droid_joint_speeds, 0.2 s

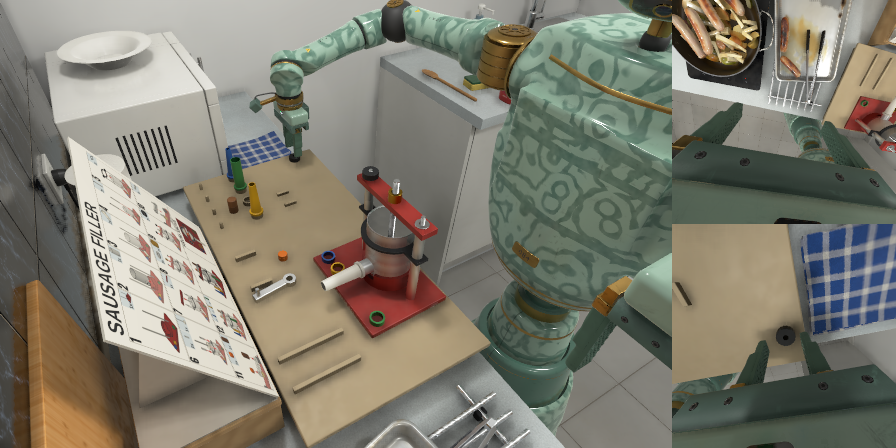R joints 92 88 -105 84 -114 88 -29, 360 -597 102, 0 0 -100, 0 -100 0, 44. L joints 136 46 -114 81 162 -128 77, 477 324 412, 0 0 -100, 0 -100 0, 110. Torso joints 418. Base. Camera 741 336 730, -35 -65 -67, -88 48 -1

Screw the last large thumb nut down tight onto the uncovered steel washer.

[-0.08, -0.03, -0.04, -0.03, 0.08, -0.15, 0.06, 0.60, 0.00, 0.00, 0.00, 0.00, 0.00, 0.00, 0.00, 0.00, 0.000, 0.000, 0.000, 0.00]
